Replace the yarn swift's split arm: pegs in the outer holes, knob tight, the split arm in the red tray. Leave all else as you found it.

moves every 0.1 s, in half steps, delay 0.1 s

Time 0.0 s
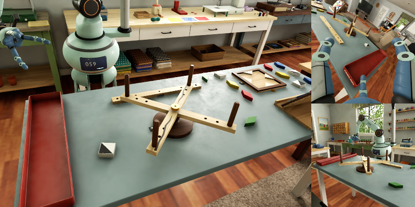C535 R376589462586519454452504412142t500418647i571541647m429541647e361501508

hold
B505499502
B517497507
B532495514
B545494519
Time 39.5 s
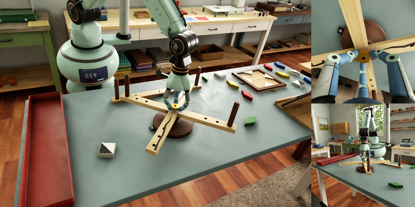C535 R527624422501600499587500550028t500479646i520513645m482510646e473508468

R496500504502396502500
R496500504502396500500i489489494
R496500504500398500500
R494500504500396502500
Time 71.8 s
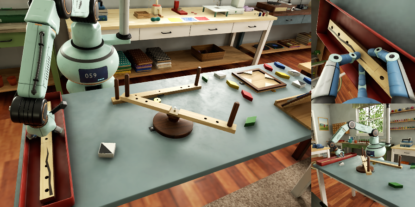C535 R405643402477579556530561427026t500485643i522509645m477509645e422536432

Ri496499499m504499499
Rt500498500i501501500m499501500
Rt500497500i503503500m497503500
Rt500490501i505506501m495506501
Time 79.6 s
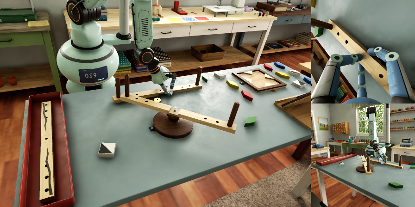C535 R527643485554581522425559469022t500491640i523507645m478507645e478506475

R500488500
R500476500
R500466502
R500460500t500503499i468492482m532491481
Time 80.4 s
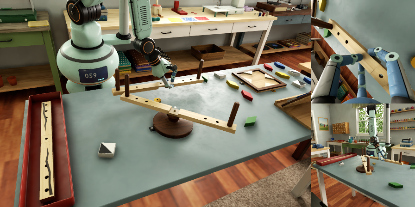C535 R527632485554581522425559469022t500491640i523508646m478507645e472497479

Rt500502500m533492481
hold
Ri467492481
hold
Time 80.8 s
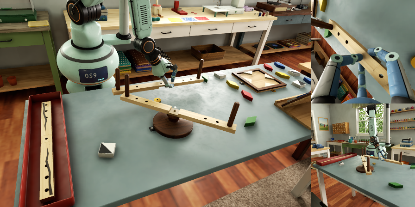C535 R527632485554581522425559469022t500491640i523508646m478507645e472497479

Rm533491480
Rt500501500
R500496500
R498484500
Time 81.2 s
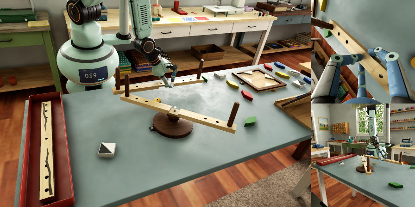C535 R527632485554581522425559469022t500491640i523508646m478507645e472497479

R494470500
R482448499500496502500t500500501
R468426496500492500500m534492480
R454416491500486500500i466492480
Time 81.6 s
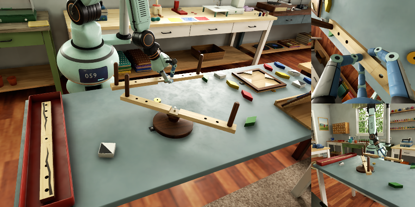C535 R525623484554581523426559468022t500491640i523508646m478507645e467492482

R443418489502480500500
R433420482502478500500m533492480
R429422478500476500500t500499501
R428426472500476502500
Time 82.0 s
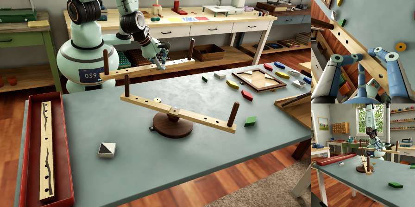C535 R510603481551580532433560457022t500491640i523508645m478507645e445478489

R428432466502476502500m534492480
R431436454502476502500
R437442440502476502500
R453454423500476500500i466493480m534493480
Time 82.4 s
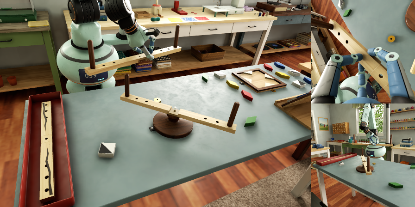C535 R495589471544580541441560446022t500491640i523508645m478507645e435474493

R475470408500476500500t500498502
R506498404502476502500
R530520404502476502500
R549540415500476500500
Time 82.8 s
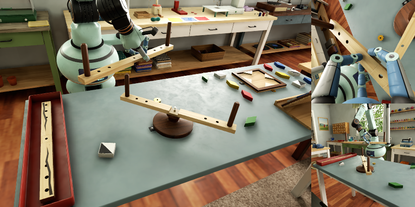C535 R494587454537579548451561438022t500490640i523508645m478507645e438478484

R556550427500476498500i466493481
R560560437500478498500
R560568443500478500500
R555574453500482500500
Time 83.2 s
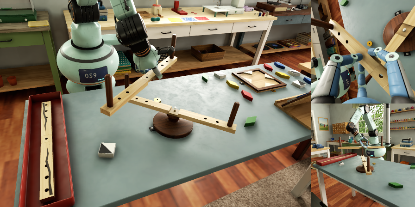C535 R506598439528578555463562431022t500490641i523508646m478507645e450494466

R546576465498486498500t500498502
R531568480498492498500
R517560489i466493480
R508542494
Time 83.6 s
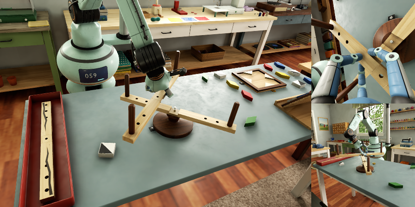C535 R514616432523578558470563428023t500490641i523508646m478507645e461514454

R502524498t500498501
R500510500498500500500
Ri466494481m534494480
hold
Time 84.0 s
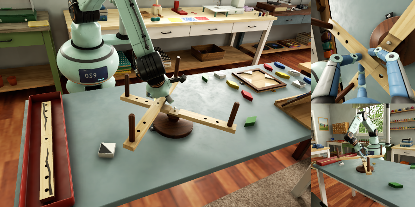C535 R515619432523578558470562428023t500489641i523508646m478507645e462516453

hold
hold
R516500503t500498502
R534500504498500498500
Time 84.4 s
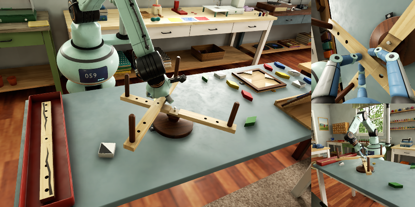C535 R515619432524578558470562428023t500489641i523508646m478508645e462515453

R550502507
R558502507
R560504508498500498500
R552506507496500498500
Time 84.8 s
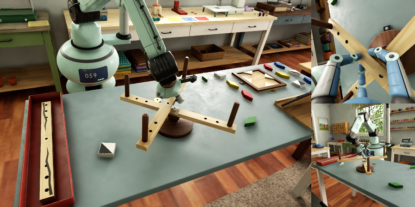C535 R528620434524578557471562427024t500488642i523508646m478508645e468520454

R532510504
R512514503
R504510502
R502504502
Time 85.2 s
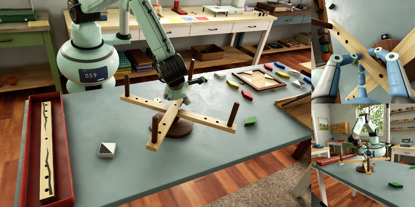C535 R532622435525579556471562427024t500488642i523508646m478508645e471523454

R498502500
hold
R496500498
R498500498
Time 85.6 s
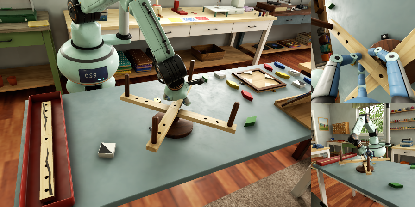C535 R532623435525579556471562427024t500488642i523508646m478508645e471523454

R500500496
R502500496
R502500498i466493480
R502500500
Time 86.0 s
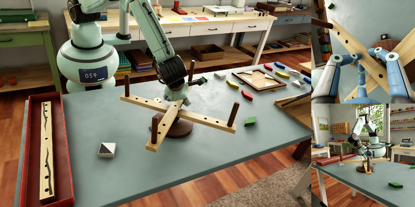C535 R532623435525579556471562427024t500488642i523508646m478507645e471524454

R500500502
hold
R498500502i466494481
R498500500
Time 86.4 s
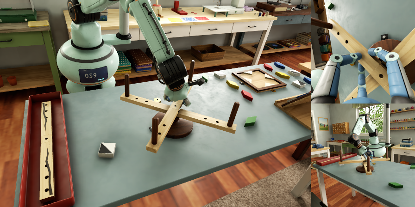C535 R532623435525579556471562427024t500488642i523508646m478508645e471523454

R498500498
R498500496
R500500498
R502500498m535495480
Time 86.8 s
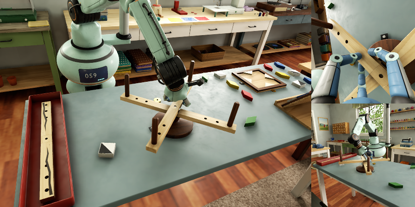C535 R532624435525579556471562427024t500488642i523508646m478507645e471524454

hold
R502500500
R500500502
R498502502
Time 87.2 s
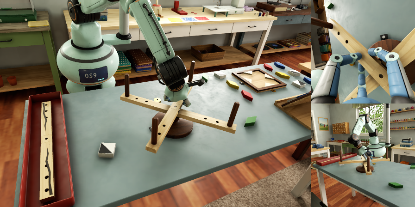C535 R532624435525579556471562427024t500488642i523509646m478508645e471524454

R498504500
R498506498
hold
hold
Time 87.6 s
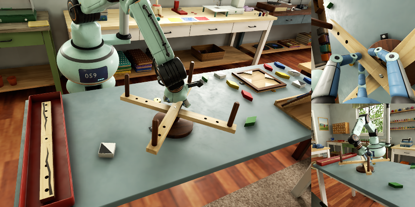C535 R532625435525579556471562427024t500488642i523508646m478508645e471525454

hold
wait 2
R500500500
hold
R502502502
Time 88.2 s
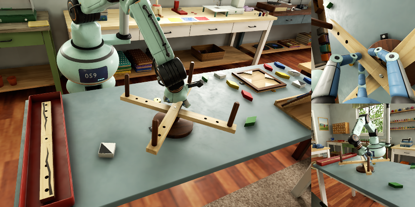C535 R532625435525579556471562427024t500488642i523508646m478508645e471525454

R502504502
R500502502
R496500500
R496500498
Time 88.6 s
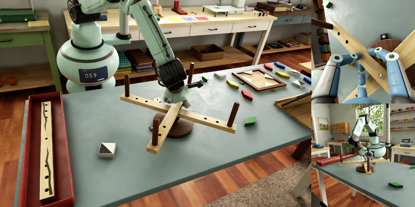C535 R532626435525579556471562427024t500488642i523508646m478508645e471525454

R498500496500500500500
R502500496
hold
R502500498
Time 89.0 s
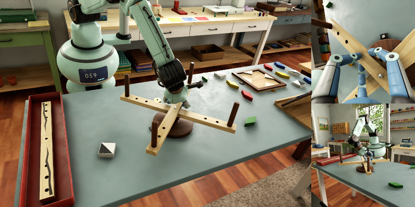C535 R532626435525579557471562427024t500488642i523508646m478508645e471525454

R502500500
hold
R500500502
R498500502
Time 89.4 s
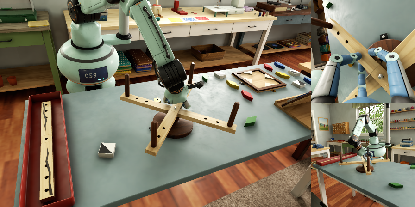C535 R532626435525579556471562427024t500488642i523509646m478508645e472525454

R498500500
R498500498t499500500
R498500498
R500500498
hold
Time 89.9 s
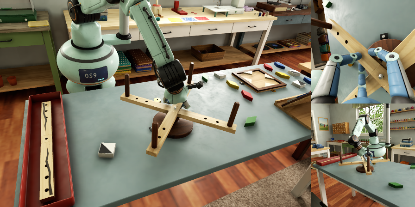C535 R532627435525579557471562427024t500487642i523509646m478508645e471526453

R502500498
R502500500
R500502500
R498504500i467493481
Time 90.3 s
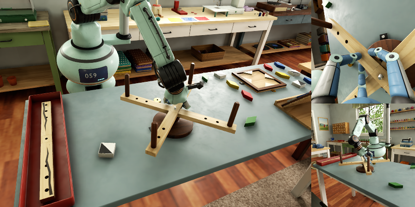C535 R532627435525579557471562427024t500487642i523509646m478508645e472526453

R498506500
hold
R500502500t500501500
hold
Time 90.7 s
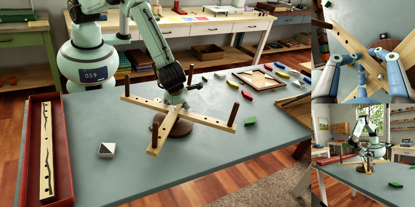C535 R532628435525579556471562427024t500487642i523508645m478508645e472526453

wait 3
Ri483494493m518495492
R502498502t500499500i499500500m501500500
Rt500498500i502501500m498501500
R500498502t500496500i503503500m497503500
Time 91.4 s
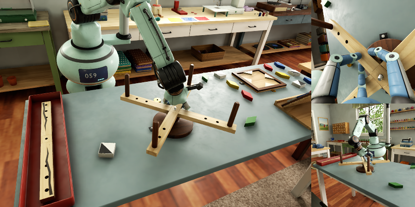C535 R532628435525579556471562427026t500487642i524508646m477507646e472526453

Rt500486502i507506500m493507500
Rt500484503i508509500m493508500
Rt500486503i503506501m497506501
Rt500492502i499503501m499505501
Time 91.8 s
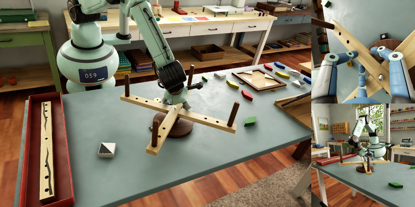C535 R532628435525579556471562427047t500472645i531515646m471514646e472526454

Rm500504501
R500498498t500500501i498501500m502502500
R500486498t500499500i497501499m501503500
R496472502498494498500m501502500
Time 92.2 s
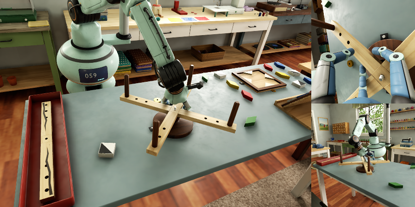C535 R532626435525579556471561427050t500468647i529517647m471517647e472525454

R487462515486474493500i499500500
R480460527477454489500m500499500
R478466533471442484500
R478476533469436484500
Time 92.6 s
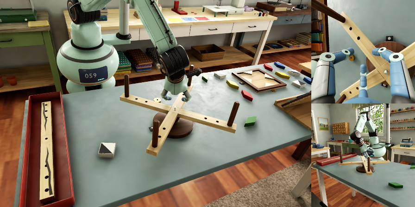C535 R528619440516585550500550414050t500466646i528517647m471517647e470514460

R478484531471432486500
R478488531473430486500
R476494531477430487500
R476498533479430487500
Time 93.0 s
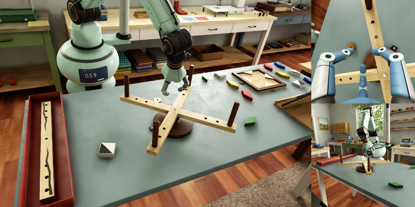C535 R523616446504593536549529418050t500466646i528517647m471517647e470503469

R476504533479428487500
R476508531481428489500
R478512529483428489500
R480516527485428489500
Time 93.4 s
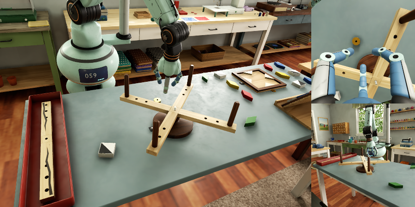C535 R518618453498598522587512453050t500466646i528517647m471516647e468496476

R480520525487428491500
R482524525487426491500
R485526521487428491500
R485528519489428491500
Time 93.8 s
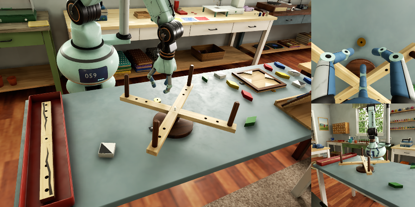C535 R514623457496599511600504499050t500466646i528517647m471516647e468494480

R487528515491430491500
R489532513490434493500
R491538511492446496500
R493542510494464496500
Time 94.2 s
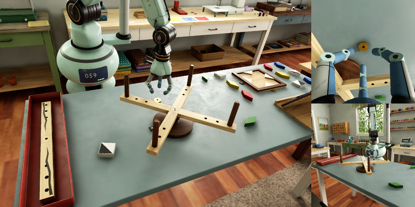C535 R512629460499600502588500548050t500466646i528517647m471516647e469494482

R498534504498482498500
R500522500
R500512500500500500500
hold
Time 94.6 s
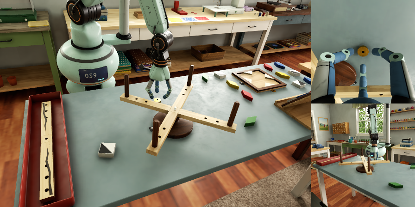C535 R511636461500600500581500559050t500466646i528517647m471516647e473497480

hold
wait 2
R500508500
R500518500t500503499i495497498m505497498
R500526500t500503500i498499500m502499500
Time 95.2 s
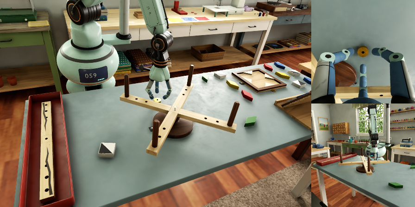C535 R511637461500600500581500558050t500467646i528517647m471516647e474498480

R500528500t500503500i495497499m505497499
R500524500t500501501i501500501m500500501
R500518500t500503500i495497499m505497499
R500510500t500500501i502501501m498501501
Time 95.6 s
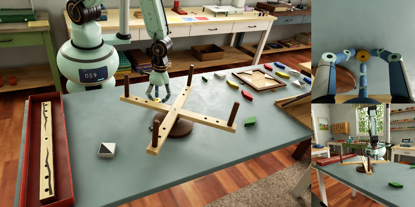C535 R511642461500600500581500558042t500470646i524514646m475514646e476501478

Rt500499500
Rm497502501
Rt500506500i495497500m505497500
Rt500512500i490494500m510494500
